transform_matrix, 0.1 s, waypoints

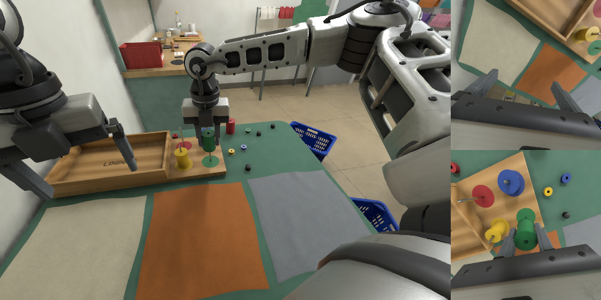R 472 -175 102, 0 0 -100, -42 -91 0, 36. L 370 70 195, 0 0 -100, 0 -100 0, 110. Base. Head -28 42. Camera 114 -39 409, 66 -35 -67, -47 -88 0
right matrix: 0.909 -0.417 0.003 0.472 -0.417 -0.909 -0.001 -0.175 0.003 0.000 -1.000 0.102; gripper: 0.036
left matrix: 1.000 -0.002 0.002 0.370 -0.002 -1.000 0.000 0.070 0.002 0.000 -1.000 0.195; gripper: 0.110
base: 0.000 0.000 0.000
head: -0.488 0.734

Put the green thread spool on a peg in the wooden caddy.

right matrix: 0.906 -0.423 0.000 0.472 -0.423 -0.906 0.001 -0.175 -0.001 -0.001 -1.000 0.092; gripper: 0.027
left matrix: 1.000 -0.014 -0.003 0.370 -0.014 -1.000 0.005 0.071 -0.003 -0.005 -1.000 0.195
head: -0.485 0.737
